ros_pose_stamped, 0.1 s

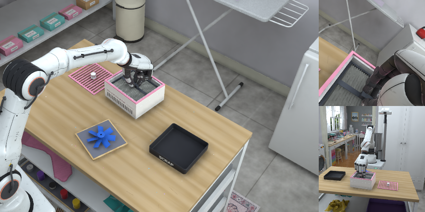R 760 140 99, 1 0 -100, 100 6 0, 7, tips 22 51 176, 34 80 179, 9 80 178, -14 57 91, -30 56 82. Base. Camera -117 -863 1318, 50 49 -71, 73 -68 6
pose: {position: {x: 0.7600, y: 0.1395, z: 0.0993}, orientation: {x: 0.684, y: 0.729, z: 0.000, w: 0.003}}
gripper: {position: 0.0072}
thumb: {thumb_x: 0.0216, thumb_y: 0.0514, thumb_z: 0.1763}
index: {index_x: 0.0338, index_y: 0.0796, index_z: 0.1785}
middle: {middle_x: 0.0088, middle_y: 0.0801, middle_z: 0.1777}
ring: {ring_x: -0.0139, ring_y: 0.0571, ring_z: 0.0912}
little: {little_x: -0.0299, little_y: 0.0562, little_z: 0.0820}
base: {forward: 0.0000, left: 0.0000, turn_left: 0.000}

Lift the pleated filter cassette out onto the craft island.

pose: {position: {x: 0.7591, y: 0.1395, z: 0.1054}, orientation: {x: 0.684, y: 0.729, z: 0.000, w: 0.003}}
gripper: {position: 0.0000}
thumb: {thumb_x: 0.0236, thumb_y: 0.0689, thumb_z: 0.1698}
index: {index_x: 0.0318, index_y: 0.0676, index_z: 0.1745}
middle: {middle_x: 0.0079, middle_y: 0.0715, middle_z: 0.1733}
ring: {ring_x: -0.0139, ring_y: 0.0571, ring_z: 0.0872}
little: {little_x: -0.0289, little_y: 0.0572, little_z: 0.0780}
base: {forward: -0.0001, left: 0.0000, turn_left: 0.000}
